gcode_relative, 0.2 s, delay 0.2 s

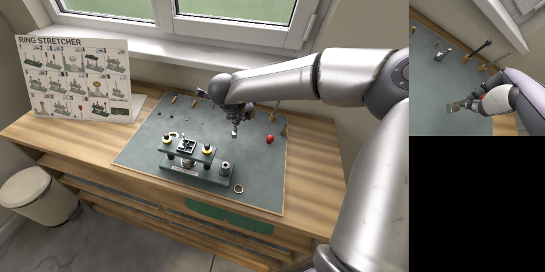R 529 -212 910, 0 0 -100, 50 -86 0, 0, tips 12 31 105, 14 44 106, 6 37 56, -8 34 50. Base. Head -12 49. Camera 128 -18 1337, 65 -14 -75, -21 -98 0

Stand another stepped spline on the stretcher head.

G91 G1 X-10.8 Y23.1 Z22.0 A-0.1 B-0.4 C9.6 S0.0
